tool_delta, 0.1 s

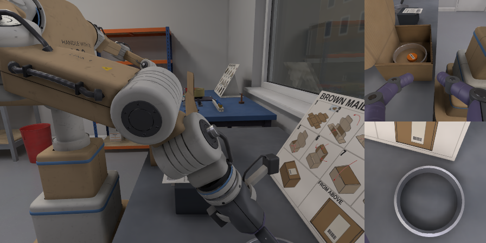R 138 291 301, 58 80 16, 24 2 -97, 126, tips 0 -94 133, 0 93 134. L -137 199 1055, 11 50 -86, -99 0 -12, 34, tips 0 25 146, 0 -25 147. Base. Camera 364, -1 26 97, 100 3 0

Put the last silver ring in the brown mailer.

R506502508495498502500i500501500 L500499500500500500501t500500500i500501500 B500500500
